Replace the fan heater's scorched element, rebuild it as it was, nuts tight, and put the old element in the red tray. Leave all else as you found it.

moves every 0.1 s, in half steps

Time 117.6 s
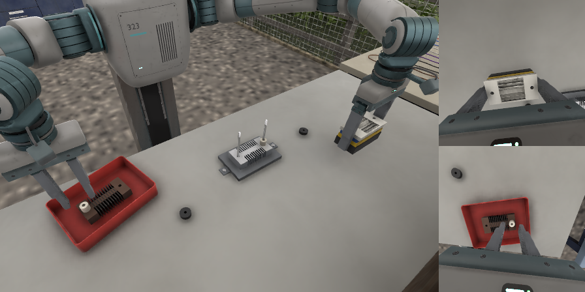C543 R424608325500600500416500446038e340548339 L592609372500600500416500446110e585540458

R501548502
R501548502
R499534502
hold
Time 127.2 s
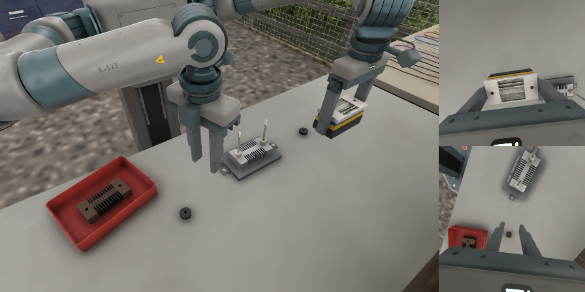C543 R491596337500600500584500446041e408545329 L571593371501600499416500446110e581530456

R451564443500362500503 L365440493e465454461
R452562441501364498500 L359462493e464464457
R455560444501368498500e453542489 L353480491e464474451
R461552452500386500500e460534493 L349492490e461478446
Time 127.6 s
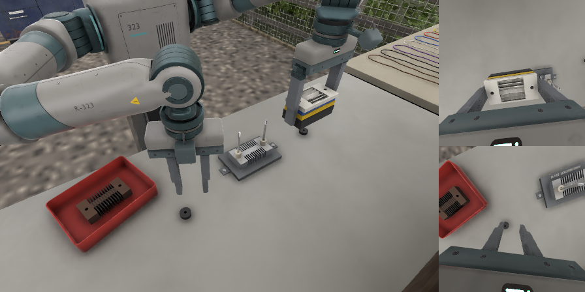C543 R484606328500600501599500517044e400553327 L550586370501600500416501446110e576523451

R469542463498410499500e470524496 L349498492e456480440
R480526480498444499500 L355500494e454484440
R488512491 L373504495e457488445
R496502499500488500500 L409516498
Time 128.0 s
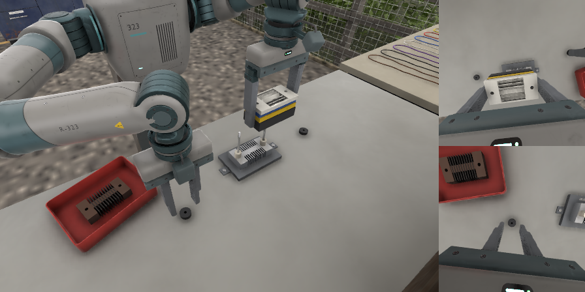C543 R479612323500600500584500554044e395556327 L527586369501600500416501446110e569519443

L448528500
L477526502
hold
hold
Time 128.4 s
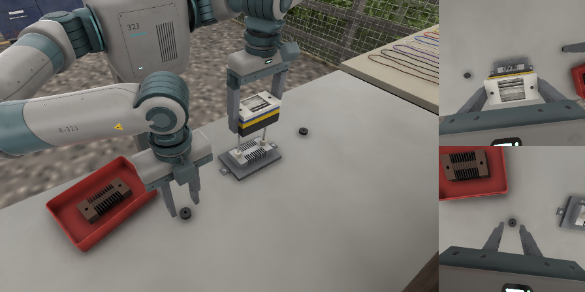C543 R480612323500600500583500555044e395556327 L520590368500600500416500446110e567520439

hold
hold
hold
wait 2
L503498503
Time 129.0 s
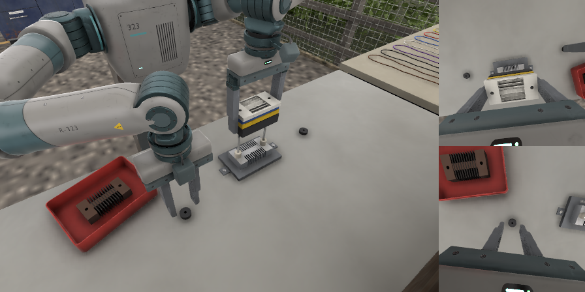C543 R479612323500600500583500555044e395556327 L520590368500600500416500446110e567520439

R501496504 L503498503500498500500
hold
hold
R501498502 L501498504500500500500
hold
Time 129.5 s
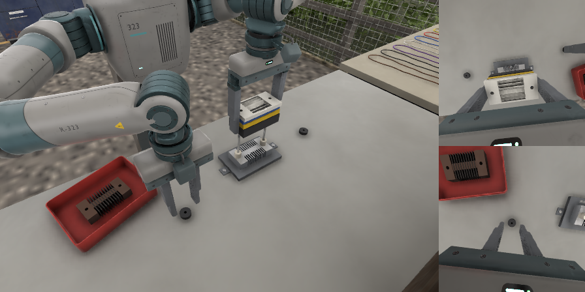C543 R480612323500600500583500555044e396556327 L520590369500600500416500445110e567521440

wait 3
L498500501
L498504501
L497508503
L497510503
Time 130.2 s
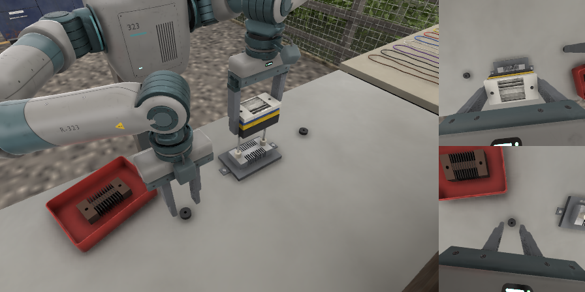C543 R480612323500600500583500555044e396556327 L520591369500600500416500445110e568521439

L499512504
L499512502
L499512502
L499512502
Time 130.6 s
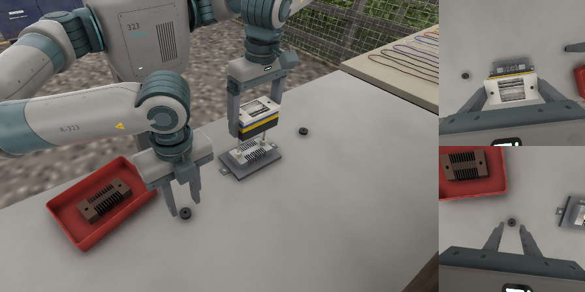C543 R480612323500600500583500555044e396556327 L520594369500600500416500445110e568522439

L499512502
L499512504
L499514504
L499514504
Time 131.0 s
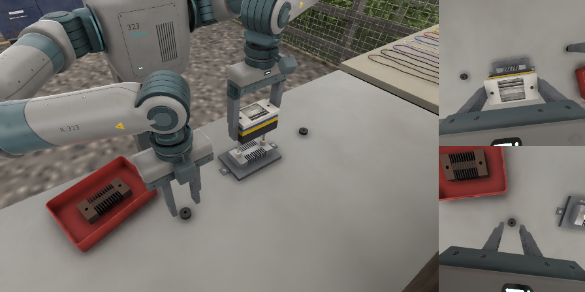C543 R480612323500600500583500555044e396556327 L520596369500600500416500445110e568524439

L499514502
L499518502
L499498502500500500500
L499496502499500502500
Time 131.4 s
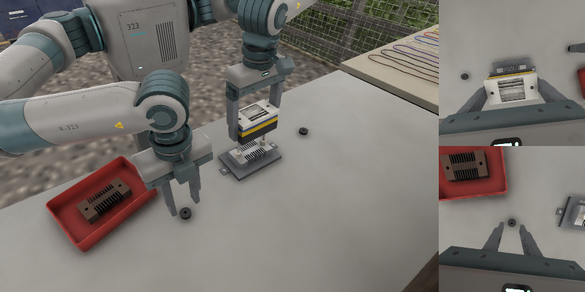C543 R480612324500600500583500555044e396556327 L520596369502600501416502445110e567523438

hold
hold
hold
hold
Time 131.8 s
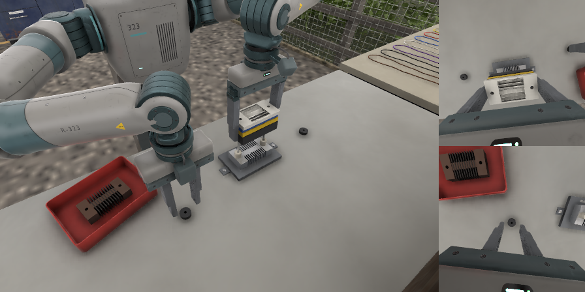C543 R480612323500600500583500555044e396556327 L520596369501600500416501445110e568524439

hold
hold
L499498502499500502500
L501500502
L503502503
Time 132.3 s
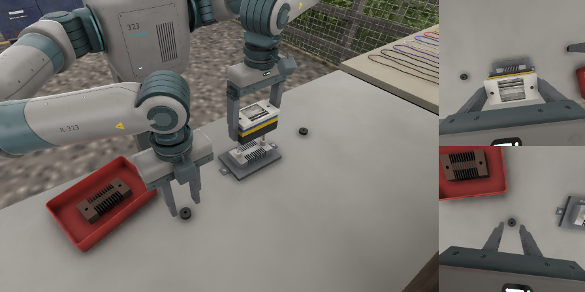C543 R480612323500600500583500555044e396556327 L520596369500600500416500446110e568524439

hold
hold
hold
L499498504
L499502504
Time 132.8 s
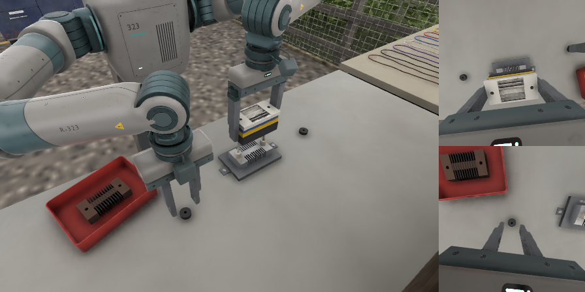C543 R480612323500600500583500555044e396556327 L520597369500600500416500446110e569525439

L497506503
L499510504
L499512502
L499512502
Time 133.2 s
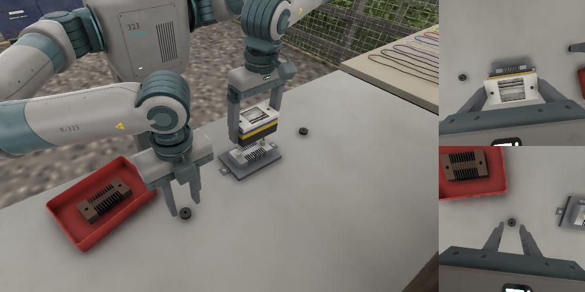C543 R480612323500600500583500555044e396556327 L520599369500600500416500445110e569525439

L499512502
L499512504499502502500
L499512504
L499512504
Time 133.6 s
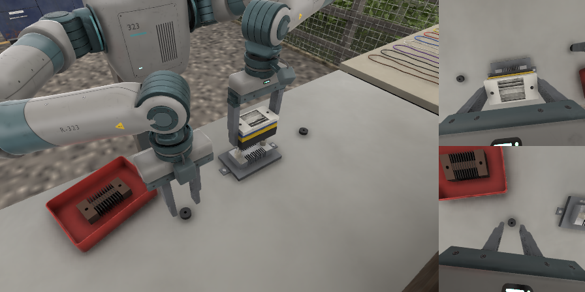C543 R480612323500600500583500555044e396556327 L520601369499600500416499446110e569527439

L499512502
L499512502
L499512502
L499514502
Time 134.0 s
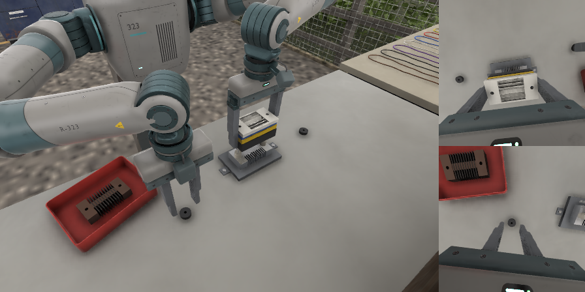C543 R480612324500600500583500555044e396556327 L520603369500600500416500446110e570528438

L499520502
L499512502
L499510504
L499510504
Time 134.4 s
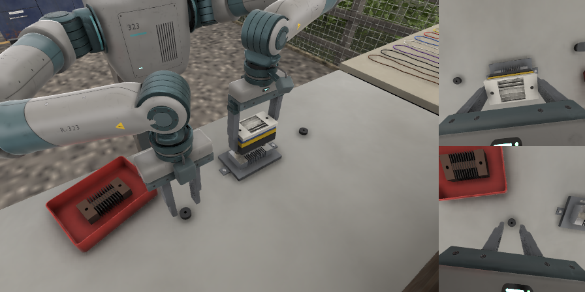C543 R480612323500600500583500555044e396556327 L520605369500600500416500446110e570530438

L499514504
L499520504
L499516502
L499512502
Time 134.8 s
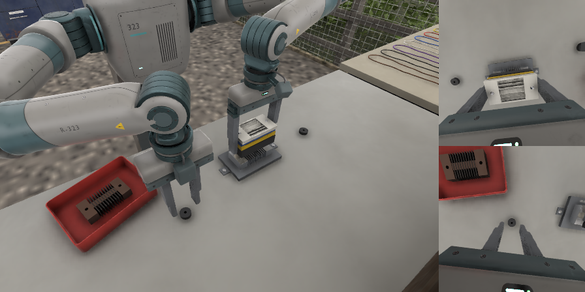C543 R480612323500600500583500555044e396556327 L520608369499600500416500446110e570531438

L499512502
L499508502
hold
hold
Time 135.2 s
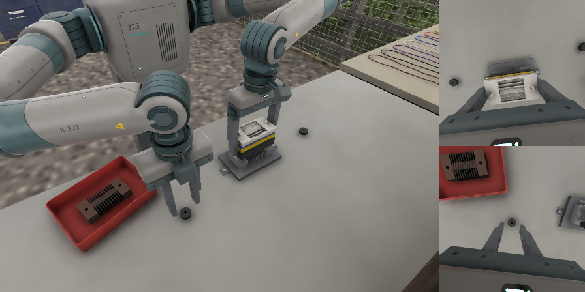C543 R480612323500600500583500555044e396556327 L520610369500600500416500446110e570532437

L499500504500500500514
hold
hold
L499500502
R499508502 L499486502e496490499
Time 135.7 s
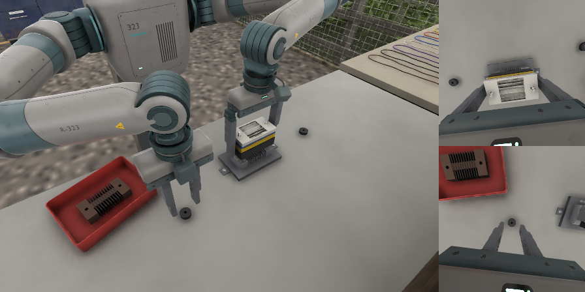C543 R480612323500600500583500555044e396556327 L520610369500600500416500446124e570532437

R499528504 L499462502
R497544503500500500496 L499426502
R497554505 L499396502
R499546504 L510384509500492500491
